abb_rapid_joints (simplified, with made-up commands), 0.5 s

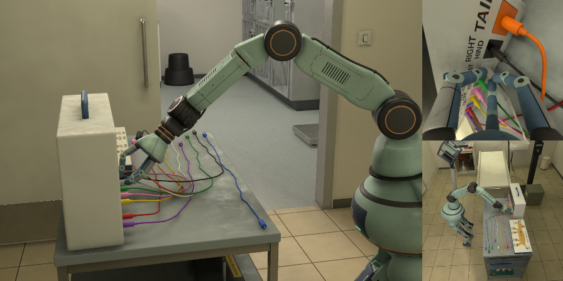R joints 5 43 81 78 23 98, 729 25 51, 65 32 -69, -72 -3 -69, 12, tips 0 -19 147, 2 7 143, -13 6 148. Torso joints 272. Base. Camera 445 1472 621, 3 -95 -30, -100 -2 -1
MoveAbsJ [5.3,43.4,81.4,78.0,23.2,97.8], v10, fine, tool0;
g_MoveTo 11.6;
Set_thumb [0.0,-19.4,146.6];
Set_index [2.3,6.7,142.9];
Set_middle [-13.3,6.4,147.7];
Set_torso [272.3];
Set_base [0.0,0.0,0.0];

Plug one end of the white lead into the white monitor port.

MoveAbsJ [5.4,42.8,83.4,82.5,23.0,93.0], v40, fine, tool0;
g_MoveTo 7.8;
Set_thumb [0.0,-18.9,146.6];
Set_index [-12.7,-2.9,131.5];
Set_middle [3.6,-0.6,139.3];
